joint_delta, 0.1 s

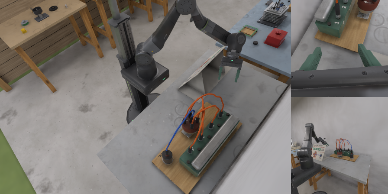R joints -40 44 83 -47 73 126, 582 182 1078, 33 -64 -69, -89 -45 0, 80. Torso joints 530. Base. Camera 873 -585 1976, -50 32 -80, 68 72 -14

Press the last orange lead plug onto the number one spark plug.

done
